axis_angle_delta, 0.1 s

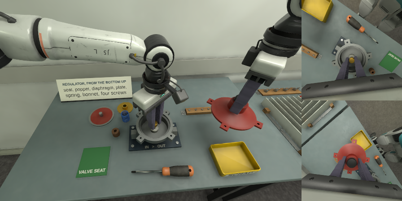R 421 -264 197, 0 0 -100, -76 65 0, 47. L 421 -14 98, 0 0 -100, -70 71 0, 21. Base. Head 0 46. Camera 151 0 489, 70 0 -72, 0 -100 0

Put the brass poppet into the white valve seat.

right position: 0.0 0.0 0.1; gripper: 3.7
left position: 0.0 0.0 -0.3; gripper: 0.1
base: 0.0 0.0 0.0
head: -0.1 0.0
